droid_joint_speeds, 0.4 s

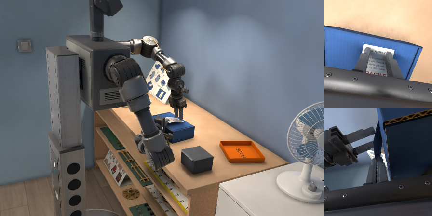R joints 16 25 -83 105 48 -10 -73, 458 -13 895, 85 53 0, 0 0 -100, 0. L joints 92 -4 -116 81 -64 -5 -3, 553 2 903, 20 1 -98, 2 -100 0, 35. Torso joints 796. Base. Camera -500 -1391 1629, 52 77 -36, 84 -53 6

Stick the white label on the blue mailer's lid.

[0.01, 0.00, 0.01, -0.02, -0.01, 0.00, 0.02, 1.00, -0.08, -0.04, -0.04, -0.10, 0.04, -0.02, -0.05, 0.68, 0.000, 0.000, 0.000, 0.000]
